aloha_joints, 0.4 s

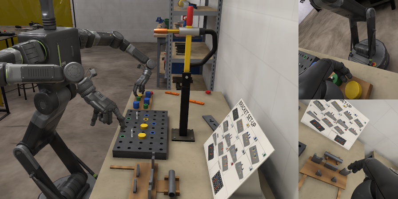R joints 106 79 -109 112 -111 56 -140, 461 -380 222, 0 0 -100, 100 0 0, 96, tips 15 -12 123, 24 105 124, 6 106 125, -10 40 66, -22 39 60. L joints 65 73 -100 70 127 -78 -133, 302 481 5, 0 0 -100, 44 90 0, 46, tips 15 -16 124, 24 -77 125, 6 -77 125, -10 -40 66, -22 -39 59. Torso joints 380. Base. Camera 834 -1127 670, -25 89 -39, 96 28 0
[1.143, 1.277, -1.754, 1.230, 2.217, -1.363, -2.323, 0.48, 0.015, -0.016, 0.124, 0.024, -0.077, 0.125, 0.006, -0.077, 0.125, -0.010, -0.040, 0.066, -0.022, -0.039, 0.059, 1.856, 1.376, -1.900, 1.952, -1.939, 0.978, -2.440, 1.00, 0.015, -0.012, 0.123, 0.024, 0.105, 0.124, 0.006, 0.106, 0.125, -0.010, 0.040, 0.066, -0.022, 0.039, 0.060, 0.380, 0.000, 0.000, 0.000]

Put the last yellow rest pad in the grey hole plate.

[1.124, 1.263, -1.753, 1.210, 2.222, -1.350, -2.339, 0.33, 0.015, -0.023, 0.124, 0.024, -0.070, 0.125, 0.006, -0.071, 0.125, -0.010, -0.040, 0.065, -0.022, -0.039, 0.059, 1.856, 1.376, -1.900, 1.953, -1.939, 0.978, -2.440, 1.00, 0.015, -0.012, 0.123, 0.023, 0.106, 0.124, 0.006, 0.106, 0.125, -0.009, 0.040, 0.066, -0.021, 0.039, 0.060, 0.380, 0.000, 0.000, 0.000]
